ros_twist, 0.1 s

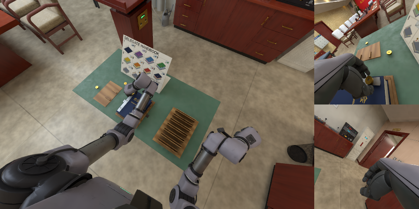R 478 -336 224, 32 -26 -91, 70 -59 41, 15, tips 15 31 125, 22 61 125, 5 62 125, -12 62 121, -31 63 110. L 490 365 85, 0 0 -100, 36 -93 0, 29, tips 14 -25 125, 22 -69 125, 5 -68 125, -11 -40 66, -27 -38 59. Base. Camera 212 25 807, 35 17 -92, 43 -90 0

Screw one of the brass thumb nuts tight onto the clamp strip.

right_twist: {linear: {x: 0.000, y: 0.000, z: 0.000}, angular: {x: 0.00, y: 0.00, z: 0.00}}
right_gripper: {position: 0.015}
right_thumb: {thumb_x: 0.000, thumb_y: 0.000, thumb_z: 0.000}
right_index: {index_x: 0.000, index_y: 0.000, index_z: 0.000}
right_middle: {middle_x: 0.000, middle_y: 0.000, middle_z: 0.000}
right_ring: {ring_x: 0.000, ring_y: 0.000, ring_z: 0.000}
right_little: {little_x: 0.000, little_y: 0.000, little_z: 0.000}
left_twist: {linear: {x: 0.000, y: 0.000, z: 0.000}, angular: {x: 0.00, y: 0.00, z: 0.00}}
left_gripper: {position: 0.028}
left_thumb: {thumb_x: 0.000, thumb_y: 0.000, thumb_z: 0.000}
left_index: {index_x: 0.000, index_y: 0.000, index_z: 0.000}
left_middle: {middle_x: 0.000, middle_y: 0.000, middle_z: 0.000}
left_ring: {ring_x: 0.000, ring_y: 0.000, ring_z: 0.000}
left_little: {little_x: 0.000, little_y: 0.000, little_z: 0.000}
cmd_vel: {linear: {x: 0.000, y: 0.000}, angular: {z: 0.00}}
